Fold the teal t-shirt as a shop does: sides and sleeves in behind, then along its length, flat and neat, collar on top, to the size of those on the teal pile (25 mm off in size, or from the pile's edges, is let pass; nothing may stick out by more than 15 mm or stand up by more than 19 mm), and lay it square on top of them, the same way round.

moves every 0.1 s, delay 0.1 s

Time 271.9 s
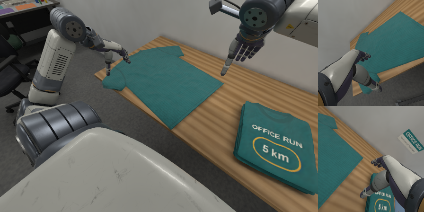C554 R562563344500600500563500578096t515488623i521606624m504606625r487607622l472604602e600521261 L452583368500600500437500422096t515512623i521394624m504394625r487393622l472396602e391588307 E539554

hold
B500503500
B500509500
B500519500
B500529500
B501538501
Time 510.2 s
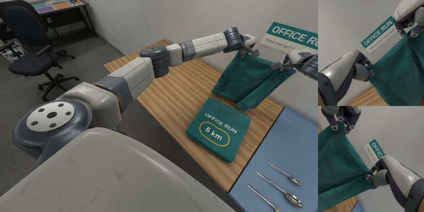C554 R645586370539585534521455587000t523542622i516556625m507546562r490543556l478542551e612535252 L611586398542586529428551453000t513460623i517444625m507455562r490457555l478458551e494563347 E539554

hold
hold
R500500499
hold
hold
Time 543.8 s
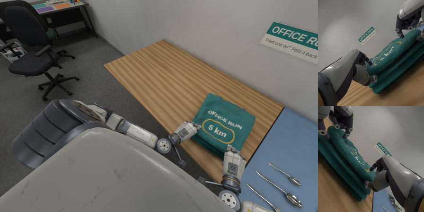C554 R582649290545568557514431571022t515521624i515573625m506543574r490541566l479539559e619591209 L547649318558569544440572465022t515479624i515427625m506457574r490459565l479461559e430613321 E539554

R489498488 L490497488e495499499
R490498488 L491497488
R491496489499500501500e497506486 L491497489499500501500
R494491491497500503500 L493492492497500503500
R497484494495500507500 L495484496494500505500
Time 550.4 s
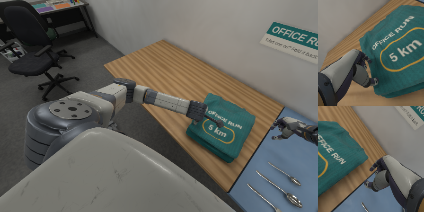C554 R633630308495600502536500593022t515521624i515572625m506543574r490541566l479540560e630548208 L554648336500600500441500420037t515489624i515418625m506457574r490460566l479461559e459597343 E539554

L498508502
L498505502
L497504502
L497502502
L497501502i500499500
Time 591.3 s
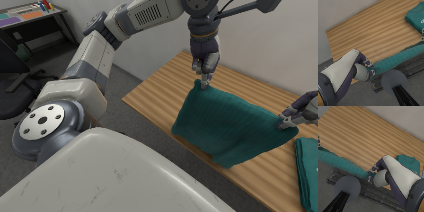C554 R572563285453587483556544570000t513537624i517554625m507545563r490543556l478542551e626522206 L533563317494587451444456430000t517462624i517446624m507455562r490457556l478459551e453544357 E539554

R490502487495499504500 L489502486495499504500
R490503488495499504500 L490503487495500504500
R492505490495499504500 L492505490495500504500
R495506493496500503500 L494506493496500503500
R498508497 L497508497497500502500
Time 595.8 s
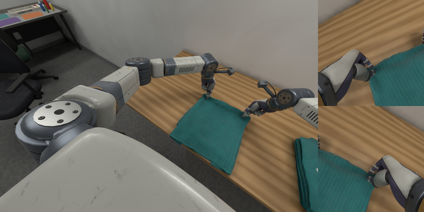C554 R612635336456589486556540572000t513537624i517554625m507545563r490543556l478542551e618561244 L572635367497589454444460427000t517462624i517446624m507455562r490457556l478459551e479576350 E539554

R508512511501500499500 L508511510
R508510510 L508510509
R507510509 L507510509501500500500
R506509508 L507509509
R505508507501500499500 L505508508501500499500
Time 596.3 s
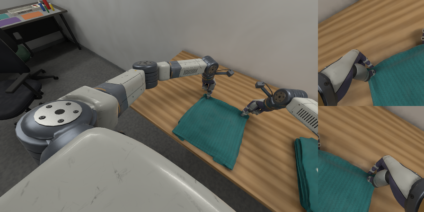C554 R616642342457589487557538573000t513537624i517554625m507545563r490543556l478542551e612567251 L576642373498589455443461427000t517462624i517446625m507455562r490457556l478459551e487578346 E539554

R503505504 L503505504
hold
hold
hold
hold
hold
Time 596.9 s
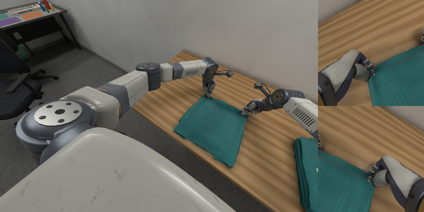C554 R617643343457590487557537573000t513537624i517555625m507545563r490543556l478542551e611568252 L577643374498589455443462427000t517462624i517446625m507455562r490457556l478459551e488579346 E539554

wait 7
R501500501t507537481i507466480 L501500501t503465482i507533481
Rt505524489i504478489m500500502r500499502l500499501 Lt501477489i504521489m500500502r500501502l500501501
R501500502t502502498i500500498m500499507r500498507l501497504 L502499502t499499498i500500498m500501504r500502506l501502506
R501500502t502487500i499514500m500497508l500499506 Lt499513501i499485501m500501507r500501506l501502507
R501500502t502485501i498517501m500499508r500499504l501499505 L502499502t498516501i498483501r500501504l500501506
R501499502t502484501i499517501m500500505r500500502 Lt498516501i499484501r500500502l500500504
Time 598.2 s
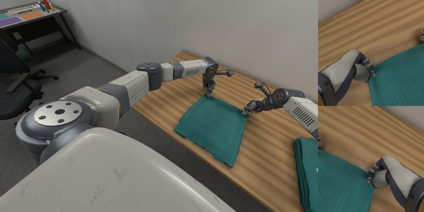C554 R618643344457590487557537573006t515532624i516562624m507543570r490541562l478540555e610568253 L578643375498589455443462427006t516468624i516438625m507456568r490459562l479461557e489578345 E539554

R501499502t500494500i499506500m500500502r500500502l500500502 L502499502t499507500i499495500m500500502r500500502l500500502
R502498503i500499500m499500502r500500502l500500502 L502499503t500501500m500500502r500500502
R503498503t500502500r500500502 L502498503t500498500i500502500m499500504r500500502
R503498503i500498500 L502498503m499500502
R502497503r500499501l501500501 L502497503t500499500m500500502r500501501
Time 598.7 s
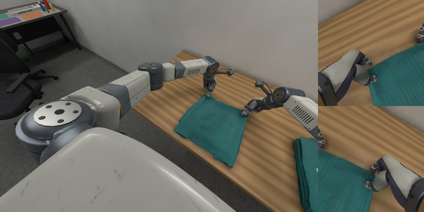C554 R619642345457590487557537573019t515522624i515571625m506543574r490541565l478540559e609568255 L579642376498589455443462427020t515478624i515429625m506457572r490459565l478461560e491578345 E539554

R502495503t500494500i500507500r500499501 L503495503t500506500i500494500m500500502r500501501
R502492503501500499500t500488500i500512500l500499501 L502492502502500499500t500512500i500488500
R502489502503500498500e507489495 L502489502503500498500
R501485501504500497500 L501485502504500497500i500494500
R501483500504500497500 L501483501504500497500e488493507
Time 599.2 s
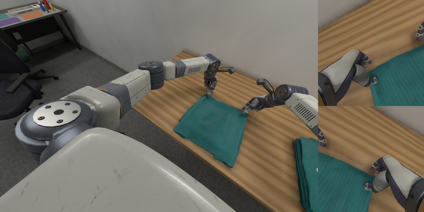C554 R620639346459591490558535574035t515513624i515582625m506543574r490540566l478539560e611564254 L580639377500591458442465426035t515488624i515418625m506457575r490460566l479461560e490576346 E539554

R500483499504500497500 L499483499504500497500e484492508
R498485496504500497500 L496485496504500497500e483494509
R493488491505500496500 L492488492505500496500
R489490485506500495500 L488490487506500495500
R486491480506500495500 L483492482506500495500
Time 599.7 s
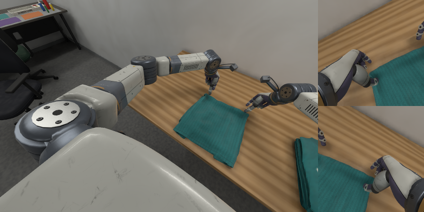C554 R618631344465594497559525576037t515511624i515582625m506543574r490540566l478539560e618558245 L578631376506594465441475423037t515489624i515417625m506457575r490460566l479461560e479574350 E539554

R484492477506500496500 L481493479506500495500
R483494476506500496500 L480494478506500495500
R483494476506500496500 L481494478506500495500
R483494476506500495500e511492474 L481494478506500496500e470499503
R483494475506500495500e509495476 L481494478506501496500
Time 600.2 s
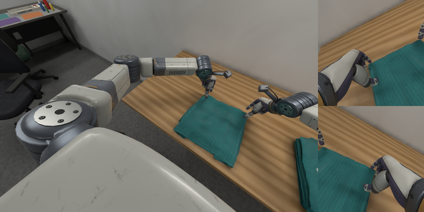C554 R611628333473596507561511578037t515511624i515582625m506543574r490540566l478539560e625554231 L569628366514596476439489421037t515489624i515417625m506457575r490460566l479461560e462575353 E539554

R482495475506500495500e508500475 L480495477505501495500
R482496475506500496500t500498500i500502500e507503475 L479496476505500495500t500502500i500499500
R481498474506500496500e506504476 L479499475505500496500
R481501472505500496500 L478500474505500496500
R480503471504500497500 L477503473504500497500i500499500
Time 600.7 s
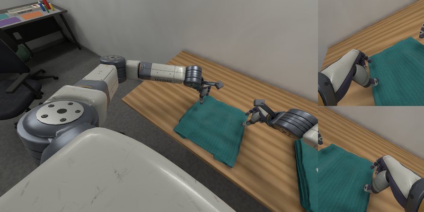C554 R602626321481597518562498579039t515510624i515584625m506543574r490540566l478539560e629555219 L559626354522597486439502421039t515491624i515417625m506457575r490460566l479461560e449577352 E539554

R479504471504499497500 L476504473504500497500
R478505471504499497500 L477505473505500497500
R478505471505500497500e501511481 L477505473505500497500
R479505471505500496500 L477504472504501496500
R479505471504500496500 L476504473504501496500
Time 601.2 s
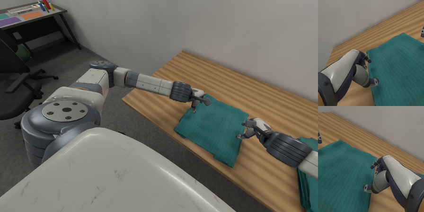C554 R592628307487596526561488578039t515509624i515584625m506543574r490540566l478539560e629561209 L548628341528596494439512421040t515491624i515416625m506457575r490460566l479461560e438581349 E539554

R478504471504500497500 L476505472504500497500e481506492
R479504471504500497500 L477505473504500497500e484506492
R480506472504500497500 L478506474505500497500e485507492
R481508474504500496500 L479507475505500497500
R482509477504500497500 L482508477503500497500
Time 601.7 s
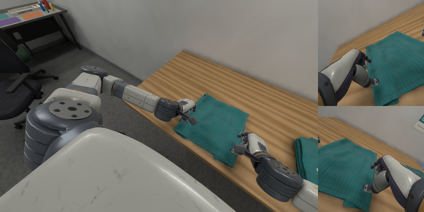C554 R582630293492594533560478577039t515509624i515584625m506543574r490540566l478539560e628568201 L536630328533594501440522423040t515491624i515416625m506457575r490460566l479461560e429584344 E539554

R484510480503500498500e497513493 L484510480502500498500
R487512482502500499500e497511495 L486513482502500498500
R488513483502500498500e496512497 L487514484502500499500
R488514483 L487514484502500499500
R487514484502500499500 L487513484502500499500
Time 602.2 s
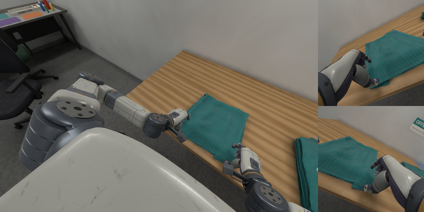C554 R575635283496593537559472576039t515509624i515584625m506543574r490540566l478539560e626575198 L529635319537593505441527424040t515491624i515416625m506457575r490460566l479461560e424589339 E539554

R487514484502500499500 L487514483502500498500
R488513485502500498500 L488513485502500498500
R492508490 L492509490
hold
hold
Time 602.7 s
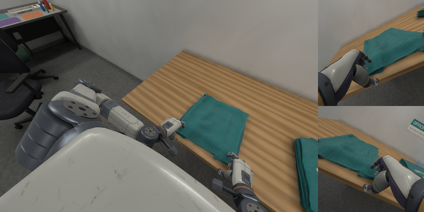C554 R569641277498592540559469575039t515509624i515584625m506543574r490540566l478539560e624581197 L524641312539592508442531425040t515491624i515416625m506457575r490460566l479461560e421593335 E539554

hold
hold
R501505501t500495500i500506500 L501504501t500503500i500496500
R501509503499500501500t500494500 L501509501
R501512504498500502500 L502512501499500501500
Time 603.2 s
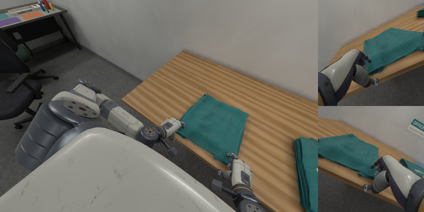C554 R570642277498592540559469575043t515507624i515587625m506543574r490540566l478539560e624582197 L524642312539592508442531425042t515492624i515414625m506457575r490460566l479461560e421593335 E539554

R502511504 L502512501
R501510502e500501505 L501510501e503501501
R500508501 L500508500
R500507500 L500507500
R500507500 L500507500
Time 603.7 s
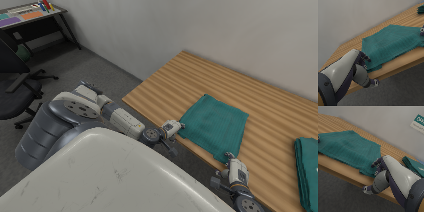C554 R570647278497592538559471575048t515504624i515590625m506543574r490540566l478539560e623583199 L524647313538592507442530425044t515494624i515412625m506457575r490460566l479461560e422594335 E539554

R500507500 L500507500
R500507500 L500506500
L500504500
Rt500502500i500498500 Lt500499500
R499501498501500499500t500507501i500492501m500500499r500500499l501500499 L499501499501500499500t500493500i500507500m500500499l500500499
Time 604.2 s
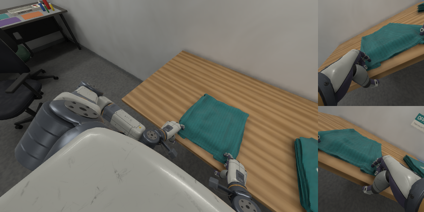C554 R570650278497592538559471575049t515504624i515591625m506543574r490540566l478539560e623584199 L524650313538592507442530425045t515494624i515411625m506457575r490460566l479461560e422595334 E539554

R498501497t500505500i500494500m501500500r500501500l501500500 L498501498502500498500t500495500i500505500l501500500
R497501496502500498500t500504500i500494500r500500501 L497501497503500498500i500505500
R497501496502500498500t500507500i500490500m500500499r500500499l500501499 L497501496503500498500t500497500i500505500
R497501496503500498500t500503500i500495500m500501500r500499500l500501500 L497500496503500498500t501485498i501517499m500500498r500500498l500500498
R497500496503500498500t500503500i500494500r499500500 L497500496503500498500t500497500i500505500m500500501r500500501l499500500
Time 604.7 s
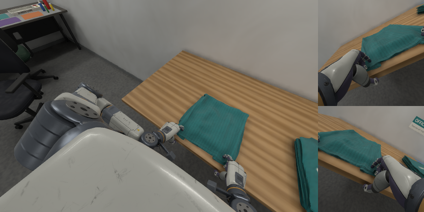C554 R569650277499591541558467574037t515512625i515584625m506543574r490540566l479539559e622586198 L523650311541590511443535426036t515487624i515416625m506457574r490460566l479461559e421596333 E539554

R496501496503500497500t500502500i500495500m500500501r500500501l500500501 L497501496503500497500t500498500i500505500m500500501r500500501
R496501496504500497500i500495500 L497502496504500497500t500495500i500508499m500500501r500499500l501500500
R497501496504500497500t500503500i500495500 L497501496504500497500t501481496i502522496m500500497r500500497l501499498
R497500496504500497500t500503500i500495500 L497501496504500497500t500498500i500504500m500500501r499500500l501500500
R498500497505500496500t500504500i500495500 L497501496504500496500t500502501i500500501m500500501r500500501l500500501
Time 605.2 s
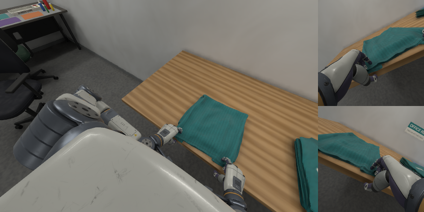C554 R568650275504588547556459572031t515515625i515579625m506544575r490540566l479539560e620589196 L522649310546587517445543429015t515473623i516430624m506457572r490460564l479460558e420598330 E539554

R497501497505500496500t500504500i500495500e497506501 L497502497505500496500t500499500i500503500m500500501r500500501l500500501
R497501497505500496500t500504500i500495500 L497502497506500496500t500494499i500507499m500500498r500500498l500500499
R497501496506500495500t500504500i500495500 L498502497506500496500t501492499i501509499m500500497r500500497l500500498
R497501496507500495500t500504500i500495500 L497501496506500495500t500500501i500503500m500500501r500500501l500500501
R497501496507500495500t500505500i500495500 L497501496506500495500t500501502i500497501e501505497
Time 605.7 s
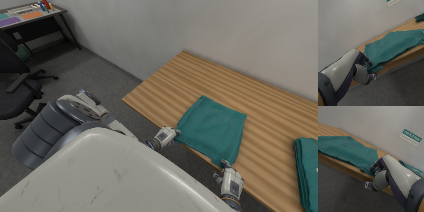C554 R566650273510583555553448568022t515521625i515573626m506543574r490540566l479539560e618593196 L521650308552582525448553433011t516470623i516431625m506457572r490460564l479461558e419601327 E539554

R497501496507500494500t500505500i500494500 L497501496507500494500t501492498i501512497m500500501r500500501l500500501
R497501496508500493500t500505500i500494500 L498501496508500494500t502475491i503527491m500500497r500500497l500500497
R497501496509500493500t500505500i500494500 L497502496509500493500t504465484i506537483l501500497
R497502496510500493500t500505499i501494499l500500499e490513492 L497503496509500493500i505529486m500500497r500500497
R497503497510500492500t501517495i502482495m500500497r500500498l500500498e489514491 L497504497510500493500t502482492i504523490m500500497r500500497l501499498
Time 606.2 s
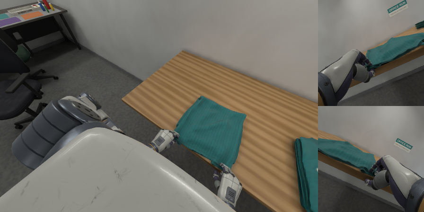C554 R565650272519573566546434559012t516528625i515566626m506543574r490540566l479539560e614599195 L520649307561571535455567441000t516458620i516441623m506457571r490460563l479461557e419604325 E539554

R497503497511500491500t500503499i500494499m500500499r500500499l500499500 L497504497510500493500m500500497l500499498
R497502497511500491500t500508498i501489497m500500498r500501498l500500499e488514495 L497504497510500492500t502481492i504525489m500500497r500500497l500500498
R497503496512500491500t499497502i499503501m500500502r500500501l500500501 L497504497511500492500t501480490i503527487m500500497r500499497l500500498
R498502497511500492500e489513495 L498504497511500492500t502478489i504529486m500500497l500499498
R498501498510500492500t499500502e489511494 L498503497510500493500t503477488i506531485m500499498l500499498
